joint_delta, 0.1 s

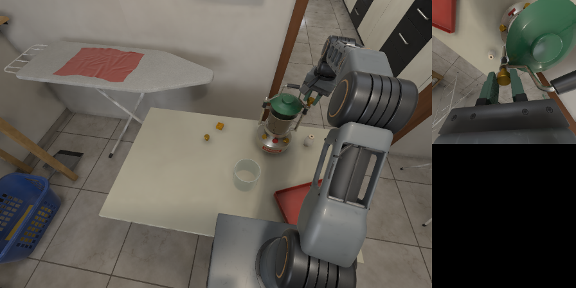R joints 9 42 69 0 69 -158, 615 -92 295, 0 0 -100, 52 85 0, 25. Torso joints 576. Base. Camera 11 177 812, 56 8 -83, 15 -99 0

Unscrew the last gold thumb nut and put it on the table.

R501491490500518502475 B500500500
